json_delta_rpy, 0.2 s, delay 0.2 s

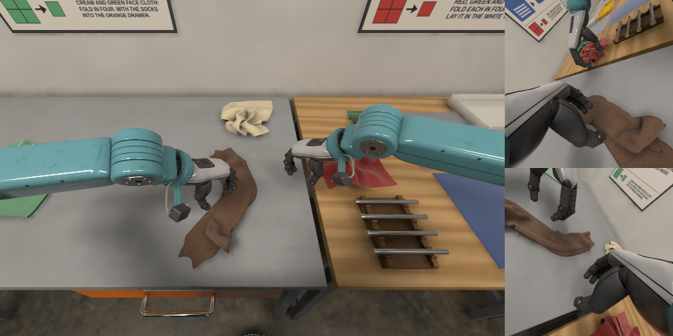R 509 -122 892, 0 0 -100, 71 71 0, 40, tips 15 19 124, 21 74 125, 4 74 125. L 442 80 899, 0 0 -100, -72 70 0, 50, tips 16 -15 124, 21 -79 125, 4 -79 125. Base. Head 0 49. Camera 163 0 1316, 66 0 -75, 0 -100 0

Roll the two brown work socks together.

{"left": {"position": {"x": -0.6, "y": -0.3, "z": 0.1}}, "base": {"forward": -0.4, "left": 0.0, "turn_left": 0.0}}
